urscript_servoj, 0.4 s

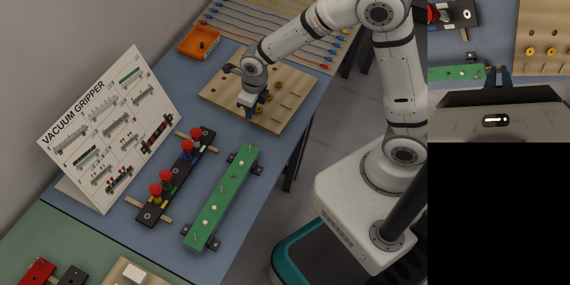R joints -31 20 122 -1 38 3, 433 222 129, 1 -1 -100, 48 -88 1, 12. Torso joints 489. Base. Camera -238 788 1177, 49 -32 -81, -54 -84 0
servoj([-0.5426, 0.3572, 2.1210, -0.0174, 0.6611, 0.0541])
rq_move(228)
set_torso([0.489])
set_base([0.000, 0.000, 0.0000])

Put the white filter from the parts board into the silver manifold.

servoj([-0.7819, 0.3428, 2.1303, -0.0058, 0.6693, 0.2839])
rq_move(254)
set_base([0.000, 0.000, 0.0001])
